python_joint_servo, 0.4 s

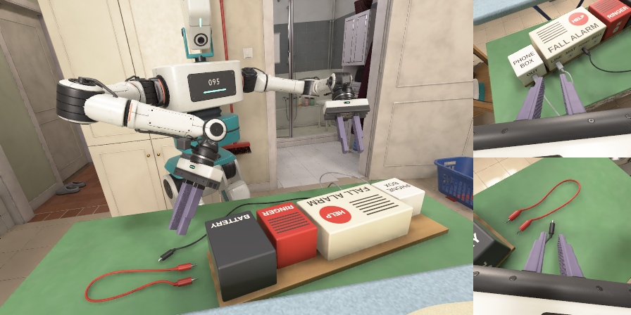R joints 96 42 -115 113 -112 101 150, 435 -331 59, 12 -59 -80, -98 -20 1, 23. L joints 66 57 -61 101 -97 56 -7, 590 192 154, 50 -49 -72, -71 -71 0, 32. Torso joints 313. Base. Camera 909 -471 410, -76 54 -36, 61 79 -9
right.servo_j([1.673, 0.736, -2.000, 1.966, -1.962, 1.770, 2.618])
right.gripper.move(0.023)
left.servo_j([1.144, 0.995, -1.067, 1.759, -1.692, 0.977, -0.118])
left.gripper.move(0.032)
torso.move(0.313)
base.move(0.000, 0.000, 0.000)

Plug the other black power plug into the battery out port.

right.servo_j([1.611, 0.785, -2.056, 1.896, -2.063, 1.676, 2.569])
left.servo_j([1.141, 0.996, -1.068, 1.759, -1.693, 0.974, -0.119])
torso.move(0.314)
